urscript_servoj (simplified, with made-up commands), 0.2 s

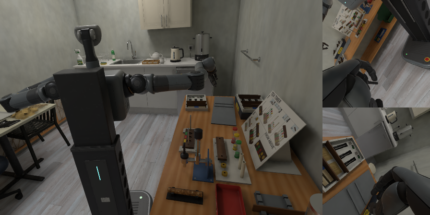R joints -26 89 25 88 70 -50 -6, 477 -729 231, -2 -41 -91, 100 -8 1, 15, tips 16 31 124, 25 63 125, 6 62 125, -13 40 67. L joints -9 76 15 139 105 -78 -73, 396 257 173, 34 4 -94, 33 93 15, 25, tips 18 -18 107, 27 -75 109, 6 -44 75, -13 -40 67. Torso joints 641. Base. Camera -866 -359 662, 91 3 -41, 1 -100 -6
right: servoj([-0.4527, 1.5607, 0.4309, 1.5366, 1.2263, -0.8784, -0.1014])
right: rq_move(215)
right: set_thumb([0.016, 0.031, 0.124])
right: set_index([0.025, 0.063, 0.125])
right: set_middle([0.006, 0.062, 0.125])
right: set_ring([-0.013, 0.040, 0.067])
left: servoj([-0.1620, 1.3288, 0.2537, 2.4276, 1.8388, -1.3657, -1.2793])
left: rq_move(188)
left: set_thumb([0.018, -0.018, 0.107])
left: set_index([0.027, -0.075, 0.109])
left: set_middle([0.006, -0.044, 0.075])
left: set_ring([-0.013, -0.040, 0.067])
set_torso([0.641])
set_base([0.000, 0.000, 0.0000])

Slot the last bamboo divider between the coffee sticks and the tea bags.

right: servoj([-0.4693, 1.5435, 0.4609, 1.5441, 1.2207, -0.8869, -0.1112])
right: set_thumb([0.017, 0.031, 0.124])
left: servoj([-0.1746, 1.3259, 0.2693, 2.4388, 1.8382, -1.3672, -1.2752])
set_base([-0.016, 0.000, -0.0467])
